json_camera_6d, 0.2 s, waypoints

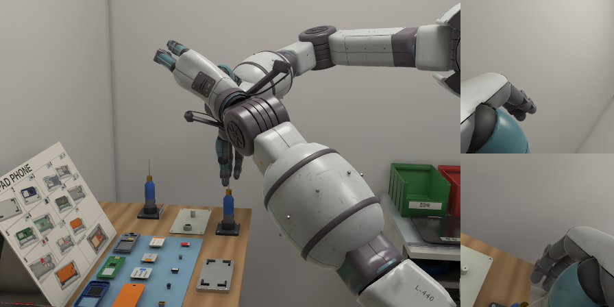R -3 62 1518, -2 97 26, 27 -25 93, 50, tips 22 23 153, 34 93 154, 9 94 155. L -54 -173 1061, -1 -27 96, 90 42 12, 119, tips 21 14 152, 30 -130 154, 6 -130 154. Base. Camera 630, 2 -96 -27
{"right": {"position": [-0.003, 0.062, 1.518], "rotation": [-0.962, -0.086, 0.259, 0.272, -0.246, 0.930], "gripper": 0.050, "thumb": [0.022, 0.023, 0.153], "index": [0.034, 0.093, 0.154], "middle": [0.009, 0.094, 0.155]}, "left": {"position": [-0.054, -0.173, 1.061], "rotation": [0.439, -0.866, -0.237, 0.898, 0.421, 0.125], "gripper": 0.119, "thumb": [0.021, 0.014, 0.152], "index": [0.030, -0.130, 0.154], "middle": [0.006, -0.130, 0.154]}, "base": [0.000, 0.000, 0.000]}

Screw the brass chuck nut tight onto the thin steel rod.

{"right": {"position": [0.009, -0.003, 1.505], "rotation": [-0.985, -0.057, 0.160, 0.169, -0.249, 0.954], "gripper": 0.051, "thumb": [0.022, 0.023, 0.153], "index": [0.034, 0.093, 0.154], "middle": [0.009, 0.093, 0.155]}, "left": {"position": [-0.053, -0.174, 1.060], "rotation": [0.444, -0.865, -0.234, 0.896, 0.425, 0.127], "gripper": 0.119, "thumb": [0.021, 0.013, 0.152], "index": [0.030, -0.130, 0.154], "middle": [0.006, -0.130, 0.154]}, "base": [0.000, -0.001, 0.000]}
